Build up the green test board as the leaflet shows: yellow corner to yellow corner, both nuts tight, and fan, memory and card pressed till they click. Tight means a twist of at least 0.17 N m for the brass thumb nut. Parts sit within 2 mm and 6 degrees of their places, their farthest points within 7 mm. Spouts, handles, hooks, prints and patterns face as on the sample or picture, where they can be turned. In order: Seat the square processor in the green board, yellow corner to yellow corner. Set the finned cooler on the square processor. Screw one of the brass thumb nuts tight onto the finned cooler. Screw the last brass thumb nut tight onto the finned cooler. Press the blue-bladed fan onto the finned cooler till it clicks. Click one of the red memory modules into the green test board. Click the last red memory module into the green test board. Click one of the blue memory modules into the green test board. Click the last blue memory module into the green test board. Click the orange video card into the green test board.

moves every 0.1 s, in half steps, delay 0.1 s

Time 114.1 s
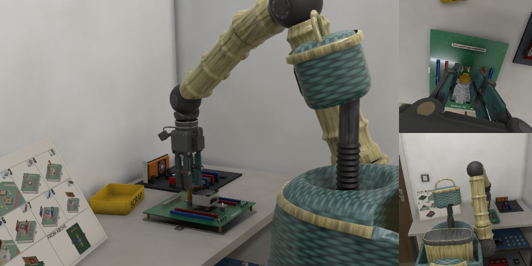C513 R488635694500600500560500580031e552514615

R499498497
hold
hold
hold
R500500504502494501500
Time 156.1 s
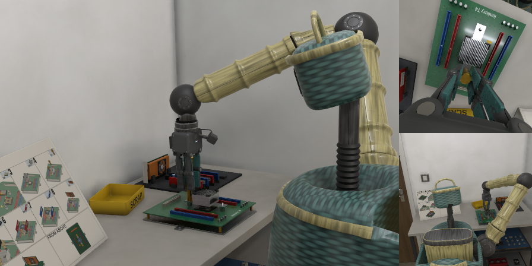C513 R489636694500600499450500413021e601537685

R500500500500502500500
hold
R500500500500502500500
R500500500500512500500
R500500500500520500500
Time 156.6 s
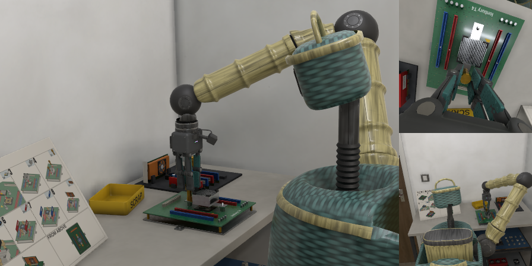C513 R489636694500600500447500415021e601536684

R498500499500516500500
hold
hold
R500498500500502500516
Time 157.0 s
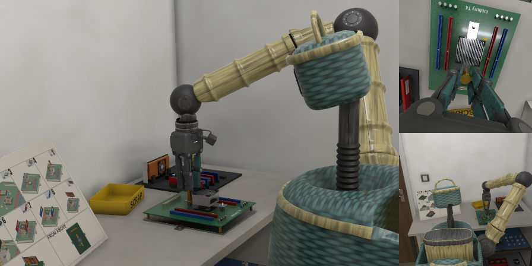C513 R489636694500600500440500420021e600535683

hold
hold
R499498497
hold
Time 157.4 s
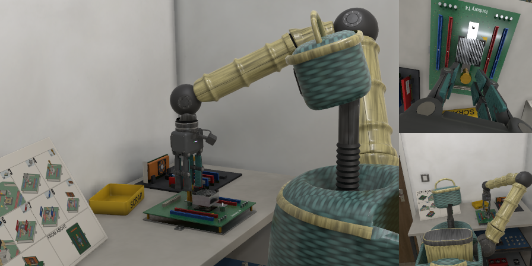C513 R489636695500600500439500421037e600535683

hold
hold
hold
R500478504500498500506e508500502
R500454513500496500500e515500501
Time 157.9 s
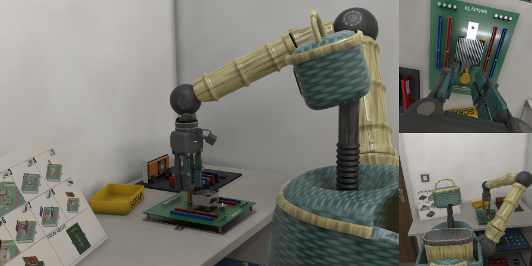C513 R489635694500600500439500421038e600535682

R501440538500494500500e518506504
R501442567500492500500e514514513
R500462596500490500500e507524528
R501484612501488498500e497532538
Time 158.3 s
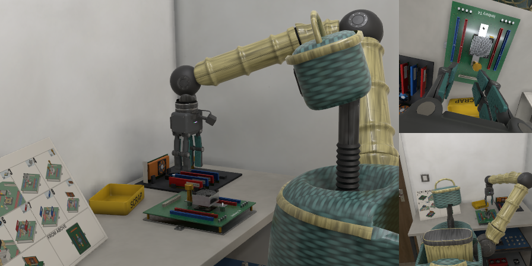C513 R489623705499600499444499417043e604536684

R500496618501486498500e491538542
R499500620502484501500e487540540
R500502618502482501500e483538539
R502502619502482501500e479538539
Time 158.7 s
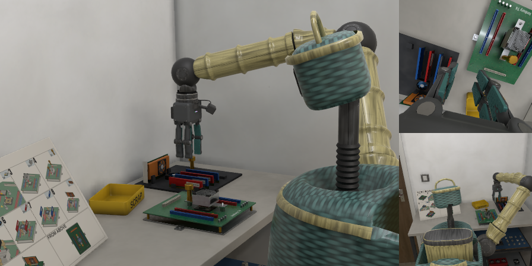C513 R489622731499600499453499412043e602544693

R499502620502484501500e474538536
R500502618503484499500e467540535
R500502618503482499500
R500500618502482501500
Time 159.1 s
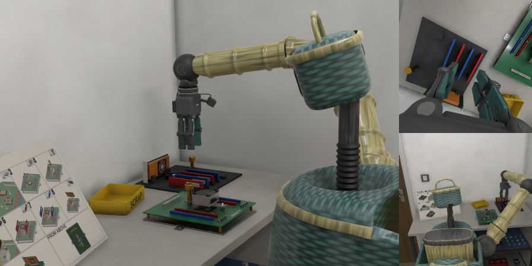C513 R489622757500600499465499406043e596553701

R500502618502484501500
R500504618503484499500
R500510618503484499500e436554531
R498520613502486501500e435560528
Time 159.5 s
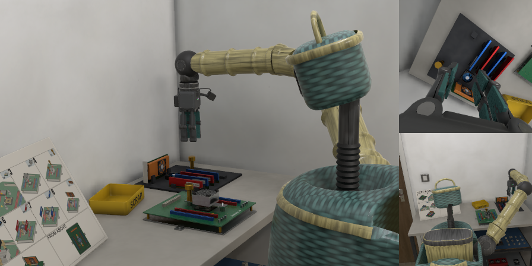C513 R490622783500600498477498403043e585562707

R499548593504488502500e446560529
R499568566504490500500e464556527
R499564538503494499500e481538515
R500550513503496499500e497520510
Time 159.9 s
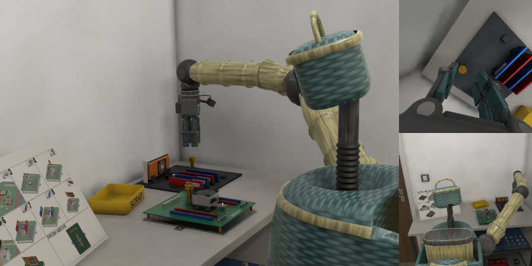C513 R490633802499600499486499401043e573575714

R499526502e505508504
R500508500502500501500
hold
R499500497
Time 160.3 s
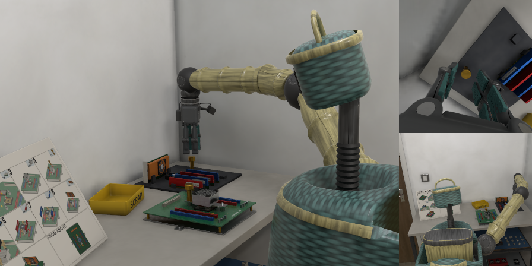C513 R490638803499600500487500401043e573578715

hold
hold
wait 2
R499510497
R498522495
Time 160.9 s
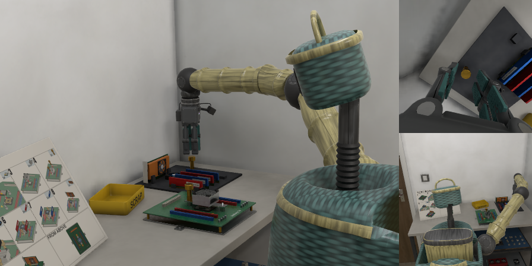C513 R490639803499600500487500401043e573578715

R499526497
R500522500
R499514497
R499506497
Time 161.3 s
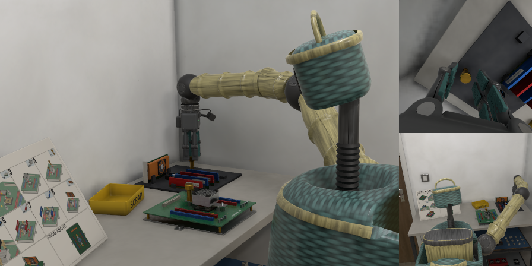C513 R490644802500600500487500401043e573579716

hold
R501498498500500500472
hold
hold
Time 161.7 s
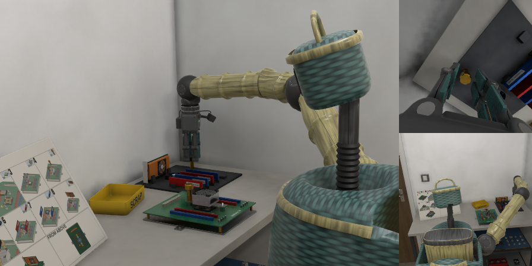C513 R490645802499600500487500401027e573580716

hold
hold
R498498499
hold
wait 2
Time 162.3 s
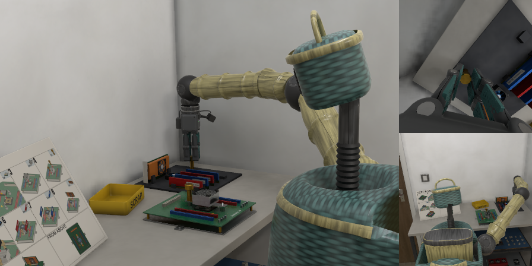C513 R489645802500600500487500401021e573580716

hold
hold
hold
R499498497
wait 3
R501474498500494500500
R501446498500484500500
R500414496500470500500
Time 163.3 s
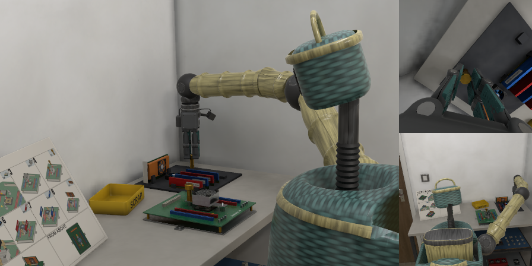C513 R490641802499600500490499400021e573579716

R498396490500458500500
R502394468500448500500e514466485
R510404443500440500500e546458483
R518434413500434500500e577454484
